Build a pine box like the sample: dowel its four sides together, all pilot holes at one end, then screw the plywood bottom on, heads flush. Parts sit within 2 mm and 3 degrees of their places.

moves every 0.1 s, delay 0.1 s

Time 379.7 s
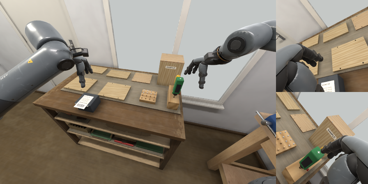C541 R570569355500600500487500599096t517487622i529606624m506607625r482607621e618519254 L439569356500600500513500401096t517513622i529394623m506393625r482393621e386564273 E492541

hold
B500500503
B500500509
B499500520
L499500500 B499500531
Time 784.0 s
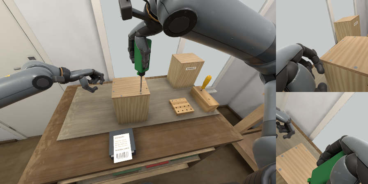C543 R502542336498600502459497591034t504520622i525567624m506574624r485576621e596534306 L454582348546588504460525412008t517470607i525436609m506456575r487460566e375549248 E492543

R500510501
R501511501
R501512501
R500513502t518548480
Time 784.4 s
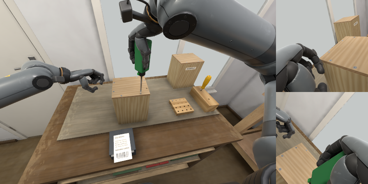C543 R502542336498600503459496591034t503520622i525567624m506574624r485577621e596534306 L454582348546588504460525412008t517470607i525436609m506456575r487460566e375549248 E492543

R500514502498500500500
R500515502
R500515502
hold
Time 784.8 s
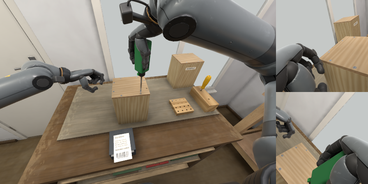C543 R502543336499600504458496591034t505520622i525567624m506574624r485576621e596535307 L454582348546588504460525412008t517470607i525436609m506456575r487460566e375549249 E492543

hold
hold
hold
hold
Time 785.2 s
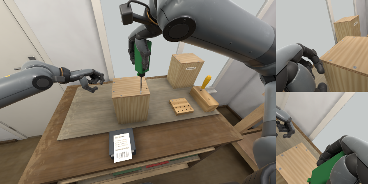C543 R502543336499600504458496591034t505519622i525567624m506574624r485576621e596535306 L454582348546588504460525412008t517470607i525436609m506456575r487460566e375549249 E492543

hold
hold
hold
hold
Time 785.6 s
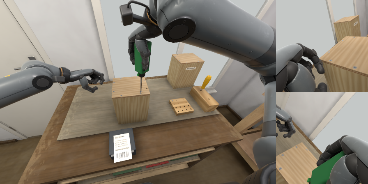C543 R502543336499600503458496591034t505519622i525567624m506574624r485576621e596535306 L454582348546588504460525412008t517470607i525436609m506456575r487460566e375549248 E492543

hold
hold
hold
hold
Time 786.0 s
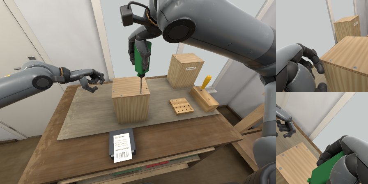C543 R502544336499600503458497591034t505519622i525567624m506574624r485576621e597535306 L454582348546588504460525412008t517470607i525436609m506456575r487460566e375549248 E492543

R500513502
R500515502
R500516501
hold
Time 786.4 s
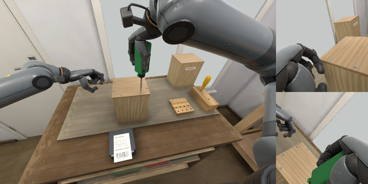C543 R502544336499600504458496591034t505519622i525567624m506574624r485576621e597535307 L454582348546588504460526412008t517470607i525436609m506456575r487460566e375549249 E492543

hold
R500515503
hold
R500515502
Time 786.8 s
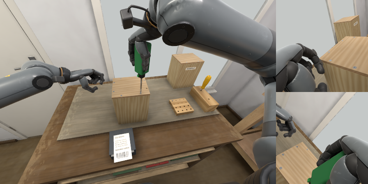C543 R502544336499600504458496591034t504519622i525567624m506574624r485576621e597535306 L454582348546588504460525412008t517470607i525436609m506456575r487460566e375549249 E492543

hold
R500515503
R500515503
hold
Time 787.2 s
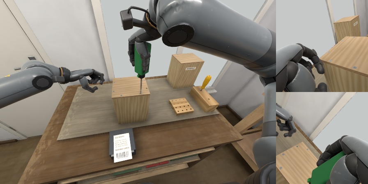C543 R502545336499600504458496591034t504519622i525567624m506574624r485576621e597536306 L454582348546588504460525412008t517470607i525436609m506456575r487460566e375549249 E492543

R500515502
hold
R500515503
R500515503
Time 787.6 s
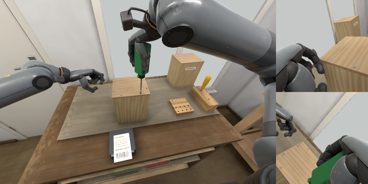C543 R502545336499600504458496591034t504519622i525567624m506574624r485576621e597536306 L454582348546588504460525412008t517470607i525436609m506456575r487460566e375549249 E492543

hold
R500515502
R501515502
hold
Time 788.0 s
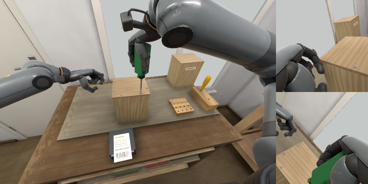C543 R502545336499600504458496590034t504519622i525567624m506574624r485576621e597536306 L454582348546588504460525412008t517470607i525436609m506456575r487460566e375549249 E492543

R500515503
R500515503
hold
R500515502
